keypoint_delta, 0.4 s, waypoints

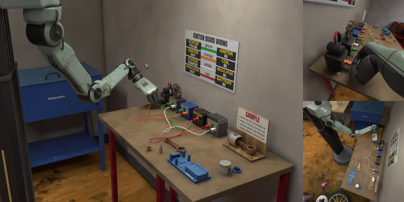R 32 711 1899, 37 91 19, 50 -3 -86, 0, tips 22 45 128, 24 68 130, 8 52 89, -13 49 80. Base. Camera 734, 0 35 94, 100 0 0

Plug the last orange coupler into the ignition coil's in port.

R505500503t500505500i500499500m500500500r500500500 B500500500
